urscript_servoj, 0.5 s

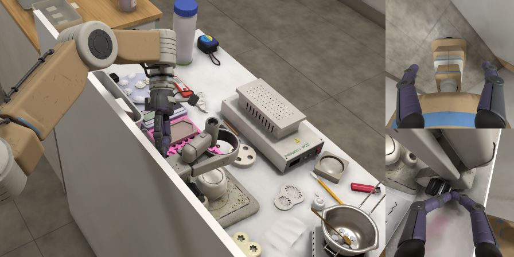R joints 109 10 142 56 44 95 13, 320 -504 197, -77 -20 -60, -63 14 76, 0, tips 0 -5 140, 0 9 146. L joints 129 -12 -93 92 -77 36 -72, 283 -21 261, 0 0 -100, 0 -100 0, 126, tips 0 75 146, 0 -74 147. Torso joints 445. Camera -405 -643 1010, 71 7 -70, 17 -98 7
servoj([1.9092, 0.1771, 2.4769, 0.9822, 0.7651, 1.6661, 0.2268]) # right
rq_move(255) # right
set_thumb([0.000, -0.005, 0.140]) # right
set_index([0.000, 0.009, 0.146]) # right
servoj([2.2587, -0.2133, -1.6199, 1.6052, -1.3388, 0.6258, -1.2643]) # left
rq_move(0) # left
set_thumb([0.000, 0.075, 0.146]) # left
set_index([0.000, -0.074, 0.147]) # left
set_torso([0.445])

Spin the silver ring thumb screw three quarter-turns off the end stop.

servoj([1.9067, 0.1764, 2.4757, 0.9842, 0.7661, 1.6615, 0.2278]) # right
set_index([0.000, 0.000, 0.142]) # right
servoj([2.2587, -0.2120, -1.6188, 1.6075, -1.3390, 0.6253, -1.2631]) # left
